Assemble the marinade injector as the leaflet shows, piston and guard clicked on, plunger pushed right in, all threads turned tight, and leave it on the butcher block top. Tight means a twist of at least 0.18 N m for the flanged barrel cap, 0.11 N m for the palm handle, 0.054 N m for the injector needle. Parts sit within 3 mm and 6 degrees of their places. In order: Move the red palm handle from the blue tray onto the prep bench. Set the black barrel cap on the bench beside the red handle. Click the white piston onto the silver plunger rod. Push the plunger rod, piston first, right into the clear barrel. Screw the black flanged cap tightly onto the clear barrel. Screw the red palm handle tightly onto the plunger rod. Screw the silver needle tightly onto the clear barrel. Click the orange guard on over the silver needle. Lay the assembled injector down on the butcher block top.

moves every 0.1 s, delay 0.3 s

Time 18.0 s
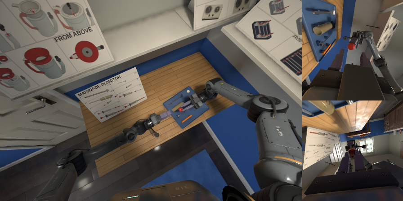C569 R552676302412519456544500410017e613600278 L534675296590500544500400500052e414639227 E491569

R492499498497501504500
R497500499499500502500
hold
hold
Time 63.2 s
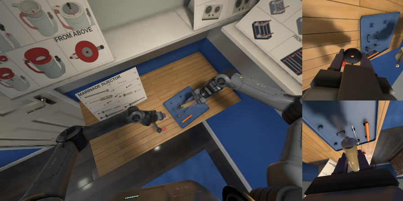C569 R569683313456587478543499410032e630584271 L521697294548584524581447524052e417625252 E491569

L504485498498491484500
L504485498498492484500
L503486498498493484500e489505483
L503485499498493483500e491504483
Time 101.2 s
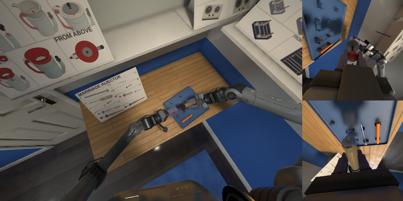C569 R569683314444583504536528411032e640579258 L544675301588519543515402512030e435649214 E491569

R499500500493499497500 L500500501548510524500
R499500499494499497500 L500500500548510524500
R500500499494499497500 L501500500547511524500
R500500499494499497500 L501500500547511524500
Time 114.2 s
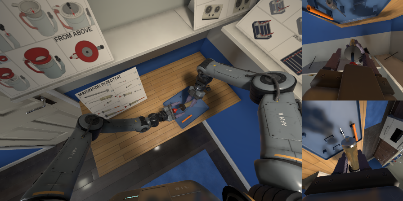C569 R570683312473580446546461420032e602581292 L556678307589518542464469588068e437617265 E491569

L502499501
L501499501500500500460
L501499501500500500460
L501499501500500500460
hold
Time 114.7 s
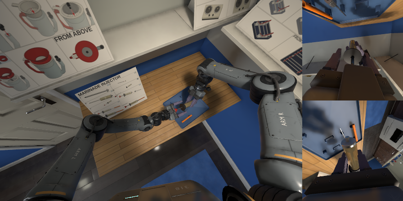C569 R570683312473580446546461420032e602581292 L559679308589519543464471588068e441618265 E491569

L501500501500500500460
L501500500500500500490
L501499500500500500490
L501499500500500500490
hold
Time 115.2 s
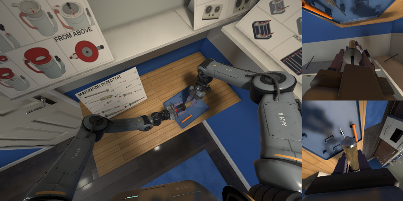C569 R570683312473580446546461420032e602581292 L559679308589519543464471588052e441618265 E491569

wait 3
R499500500500500500520
hold
hold
L501499501
hold
hold
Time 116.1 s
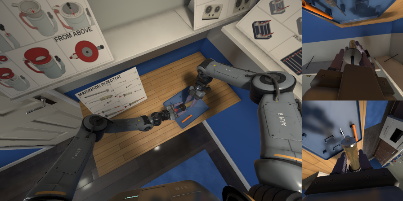C569 R570683312473580446546461420045e602581292 L559679308588519543464471589052e441618265 E491569

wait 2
L483496492497499498500e483495502
L467493484493498496500
L459493482491498495500
R499502498501500500500 L462491481491498494500
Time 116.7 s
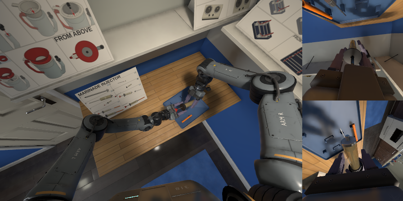C569 R570683312474580446546461420052e602581292 L559678308589519543463472589052e441618265 E491569

R497508494507498500500 L462491481491498494500
R494515489514496499478 L462493481491498495500
R493517488518496498500 L463494480492498495500
R492517489519496498500 L462495480492498495500e461499477
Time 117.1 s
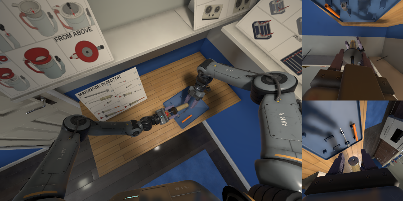C569 R570684312474581447546463420052e603581291 L541675300588519543459487590052e424615264 E491569

R492519490518496498500 L462496480491498495500e460501471
R494520491517496498500 L465496482489498493500
R497520495515496498500 L479497489477495487500
R499520499511497498500 L494499497464492481500
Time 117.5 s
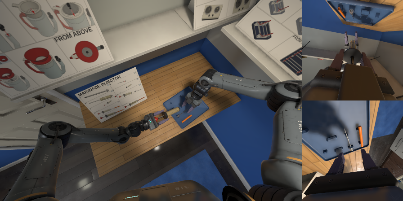C569 R566693306480594472552486416044e619581282 L522673290588519544455504589052e402613253 E491569

R501515501507498498500 L500500500458492479500
R500508500504499499500 L500500501457492478500e496506490
R499503500 L500499501457491478500
R501501500 L500500500457491479500
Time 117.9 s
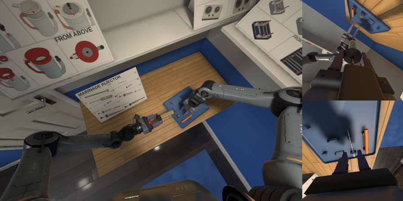C569 R565701305484598487555498417030e621584279 L517672287588518544453547575052e396614247 E491569

L500500500457491479500
L500499500457491478500e498507490
L500499500457491478500
L500499500457491478500
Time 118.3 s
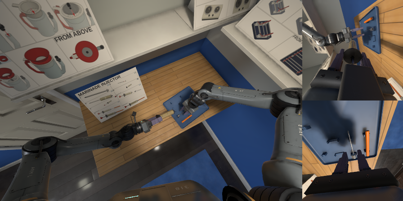C569 R565702305484598489556500417030e621585279 L517672287588519543474596512052e394618240 E491569

L500499499457491478500
L500499500458492478500e500506490
L500500500458492478500
L500499501458491479500
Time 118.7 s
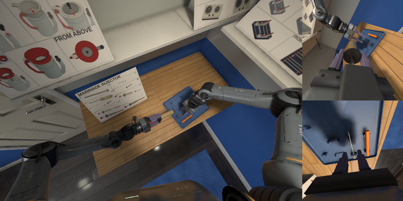C569 R565702305484598489556500417030e621585279 L517672287588518543504589454052e393620237 E491569

L500500499461492480500
L500499500466493483500e500505493
L500500500477496488500
L500499501488498493500
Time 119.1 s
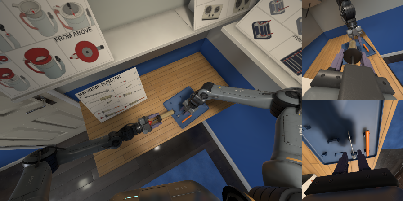C569 R565702305484598489556500417030e621585279 L517672287588518543535538414052e393623231 E491569

L500499500494499497500
L500499500498499499500
hold
L500500500500500499500
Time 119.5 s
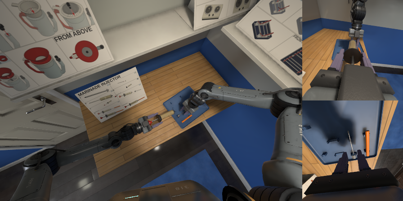C569 R565702305484598489556500417030e621585279 L517672287589517543543504410052e393625229 E491569

hold
hold
R497517498 L500500500481496490500
R495531497500499500500e485515507 L500499500461492480500
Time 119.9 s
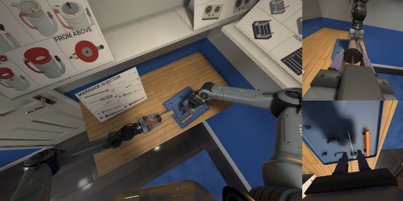C569 R565702305484598489556500417030e621585279 L517672287588517543544503410052e393625229 E491569

R495530495 L499500499455491477500
R497519499 L500499500455491477500e502506490
R499510499 L501500500454491477500
L500499501455491477500
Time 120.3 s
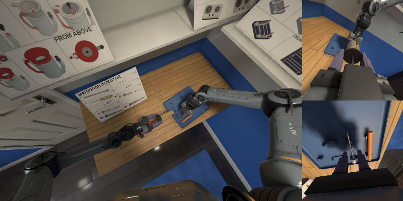C569 R563712303484598488557499418030e617590281 L516672287588517544546452425052e394628224 E491569

L500499500455491477500
L500500500458492478500
L500500500474495486500e502503495
hold
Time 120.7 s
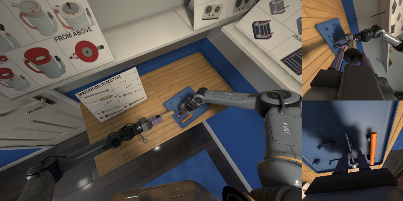C569 R563714303484598489556500417030e615591281 L517672287588517544531408475052e395630221 E491569

hold
R500500500500500500470 L500499500500500500500
hold
hold
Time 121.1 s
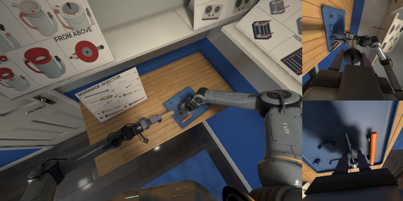C569 R563714303484598489556500417030e616591281 L517672287588517544515401507052e396632218 E491569

hold
hold
hold
hold
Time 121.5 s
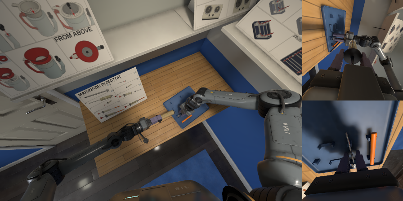C569 R563714303484598489556500417015e616591281 L517672287588517544516402508052e396631218 E491569

hold
R499480501499502501500 L500500500483497491500
R498460502498503503500 L500500500467493483500
R499453505497505505500 L501500500465493482500
R496455505496507507500 L501499500470494485500
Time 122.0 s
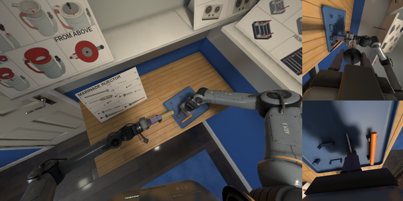C569 R563713303484598488556499417003e616591281 L516672287588517544514402511052e396631218 E491569

R494459508496507508500 L500499501480496489500e502502497
R495465509496506507500 L500500500489498494500
R497476506497505504500 L499500501495499497500
R498487503498503502500
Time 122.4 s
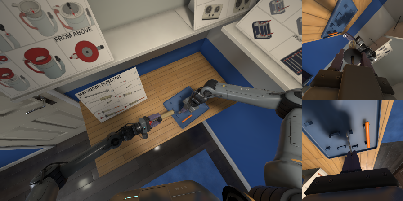C569 R561691306473595486548501412003e625581276 L517672287588517544487420559052e398634214 E491569

R499494501
L500499500
hold
hold
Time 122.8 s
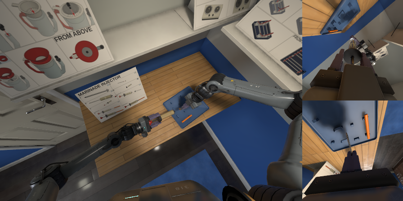C569 R560684308468594485543500410003e627579275 L517672287588517543484424563052e398634213 E491569

hold
R489497495e496496505
R479494491e494496507
R479495492500499500500e494502505
R485497493e496502503
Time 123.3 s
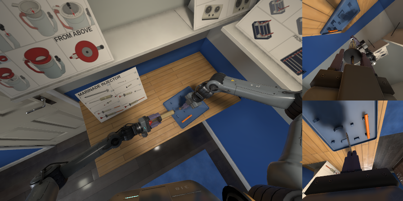C569 R558683307468593484543500410003e627578275 L517672287588517544484423562052e398634213 E491569

R489498494
R492498496
R494498497
R494499497
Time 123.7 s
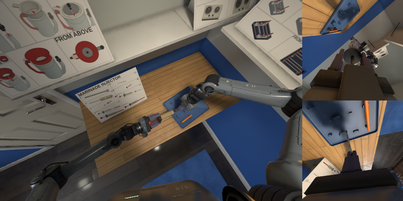C569 R551682304468594484544500410003e625578277 L517672287588517544484423562052e398634213 E491569

hold
hold
hold
R499499499498500500500 L502499501520504510500
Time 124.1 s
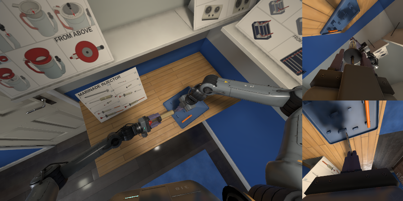C569 R549681302468594484544500410003e624578278 L516672287588517544484423562052e398634213 E491569

R499499499497499499500 L502499501540508520500
R498499500497499499500 L501500501548509524500
R498500499496499499500 L501500500548510524500e495492515
R499500499496499499500 L502500500548510524500
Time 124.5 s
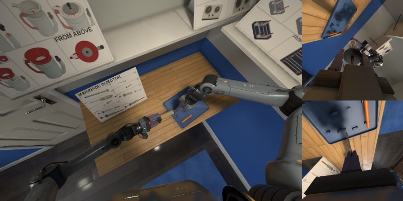C569 R549681302469593483544498410003e624578278 L516672287588517544495411545052e397634214 E491569

R499499500497499499500 L502500501548510524500
R499499499497499499500 L502500500548510524500e496492516
R498499499496499499500 L501500500549510525500
R498499500496499499500 L501500501549510525500
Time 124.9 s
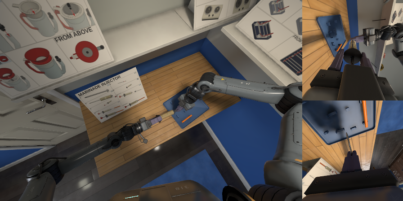C569 R549681302471593478545493411003e621579280 L516672287588517544531409473052e395631219 E491569

R499499500497499499500 L501501500548510524500
R499499499497499499500 L501501500548510524500e499491516
R499499499497499498500 L501501500548509525500
R499498500496499499500 L501500501548509525500
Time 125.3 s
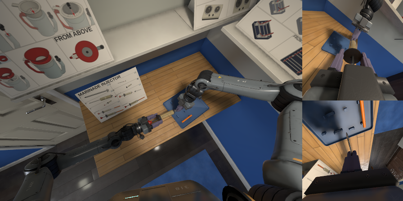C569 R549681302474592473546487412003e618578282 L516672287589517543546467418052e394627225 E491569

R499499499496499499500 L501500501548510525500
R499499500497499499500 L501501501549510525500e501490517
R499499500497499499500 L501501501549510525500
R499499499496499498500 L501501501548509525500
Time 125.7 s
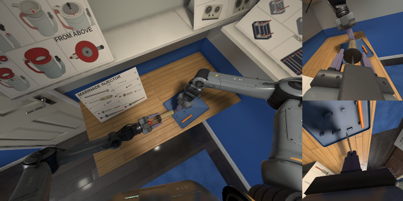C569 R549681302476591467546481413003e615579285 L516672287589517543528555421052e393623232 E491569

R499499499496499498500 L501501500548509524500
R499499499497499499500 L501501501548510525500e502491516
R500499500497499499500 L501500501548510525500
R499499500496499498500 L501500501548509525500e504490517
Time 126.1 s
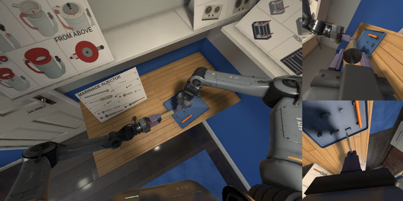C569 R549681302479590463546476415003e612579287 L516672287588517543496596471052e393620236 E491569

R499499499496499498500 L501501501548509525500
R500499499497499498500 L501501501548510525500
R500499499497499498500 L501501501548509525500
R499500499497499499500 L500501501548509524500e506491515
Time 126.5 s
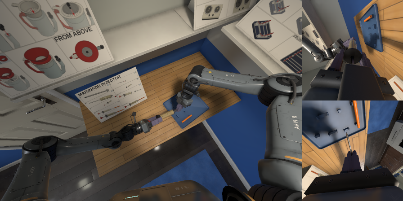C569 R549681302481589458547470417003e609579289 L516672287588517544463582544052e394617243 E491569

R499500499497500499500 L500500502548509525500e504494509
R500499500496500498500 L501500502548509525500
R500500499496499498500 L500500501545509522500
L498500500528505514500
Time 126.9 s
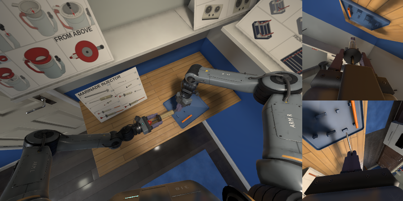C569 R549681302484587454547466419003e605579290 L516672287588517543454514588052e396613249 E491569

L498499499
L498500499
L498500500500500500500
hold
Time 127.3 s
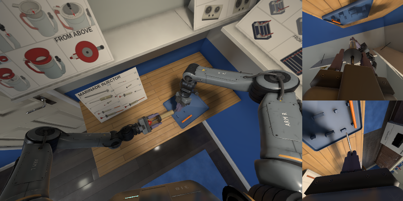C569 R549681301486586450547461420003e602580292 L516672287588518544467457584052e398611251 E491569

hold
L500500500
R501500501500500500527 L501500501
hold
hold
